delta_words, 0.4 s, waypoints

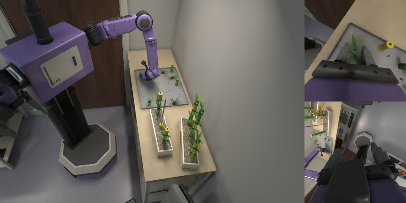R -340 488 306, 27 96 13, -69 28 -66, 94. L -11 989 1066, -34 70 62, 88 0 48, 40. Base. Camera 1014, 5 77 63, 100 -6 0

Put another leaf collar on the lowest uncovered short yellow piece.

R right 0 L down 1 tipaway 0 close 23 B500500500
